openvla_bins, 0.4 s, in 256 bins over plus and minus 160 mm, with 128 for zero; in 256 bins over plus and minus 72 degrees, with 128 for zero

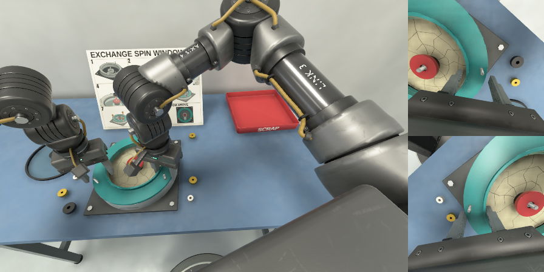R -117 109 529, 0 67 74, -96 -21 20, 44. L -316 114 518, 0 67 74, -92 29 -26, 60. Base. Camera 526, 0 -67 -74

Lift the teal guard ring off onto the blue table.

128 128 128 128 128 128 80 128 130 130 128 128 128 138 128 128 128
